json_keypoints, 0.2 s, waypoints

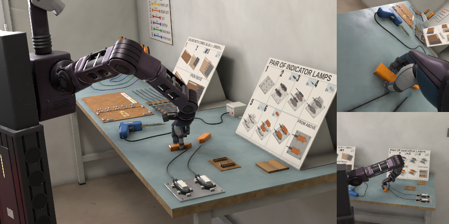R 295 -412 15, 0 0 -100, 45 89 0, 23, tips 12 19 105, 20 55 106, 5 55 106, -9 34 56, -18 33 50. Base. Camera -879 -1715 615, 63 73 -26, 74 -67 -7
{"arm": {"points": [294.9, -411.8, 134.8, 285.3, -431.1, 14.8, 305.0, -392.4, 14.9], "thumb": [12.3, 19.2, 104.8], "index": [20.0, 55.1, 106.0], "middle": [5.0, 55.2, 105.9], "ring": [-8.5, 33.9, 55.7], "little": [-18.2, 32.9, 49.8]}, "base": [0.0, 0.0, 0.000]}

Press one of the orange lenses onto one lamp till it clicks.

{"arm": {"points": [294.7, -412.0, 134.2, 288.9, -424.0, 14.2, 301.0, -400.1, 14.3], "thumb": [14.3, 35.0, 100.8], "index": [19.0, 47.2, 103.0], "middle": [5.0, 49.0, 103.1], "ring": [-8.5, 33.9, 52.7], "little": [-17.2, 32.9, 47.8]}, "base": [0.0, -0.1, 0.000]}
